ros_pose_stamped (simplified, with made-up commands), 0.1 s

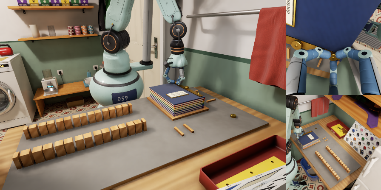R 224 220 74, 0 0 -100, -99 12 0, 14, tips 0 -15 132, 13 7 132, -13 8 132. Base. Camera 884 -243 363, -84 36 -40, 41 91 -4
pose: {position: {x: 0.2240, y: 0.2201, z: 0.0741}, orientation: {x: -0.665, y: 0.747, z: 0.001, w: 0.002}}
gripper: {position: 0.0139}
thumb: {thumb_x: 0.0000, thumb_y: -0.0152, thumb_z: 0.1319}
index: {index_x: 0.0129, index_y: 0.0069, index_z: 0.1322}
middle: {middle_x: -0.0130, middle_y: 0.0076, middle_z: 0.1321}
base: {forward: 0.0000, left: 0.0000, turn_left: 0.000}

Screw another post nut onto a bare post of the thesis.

pose: {position: {x: 0.2248, y: 0.2193, z: 0.0741}, orientation: {x: -0.452, y: 0.892, z: 0.000, w: 0.002}}
gripper: {position: 0.0000}
thumb: {thumb_x: 0.0000, thumb_y: -0.0032, thumb_z: 0.1239}
index: {index_x: -0.0031, index_y: -0.0021, index_z: 0.1192}
middle: {middle_x: 0.0030, middle_y: -0.0024, middle_z: 0.1191}
base: {forward: 0.0001, left: 0.0000, turn_left: 0.000}
